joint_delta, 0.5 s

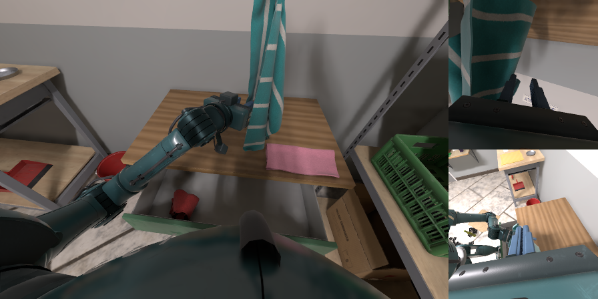R joints 109 26 -65 69 -57 82 -33, 505 -17 1294, 8 78 -62, 100 -4 7, 2. L joints 37 21 -44 121 3 -64 38, 537 19 1029, 89 -39 -24, 40 91 0, 30. Torso joints 366. Base. Camera 108 12 1293, 67 10 -73, 15 -99 0

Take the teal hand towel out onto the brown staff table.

R500500500500500500500498 L500500500500500500500470
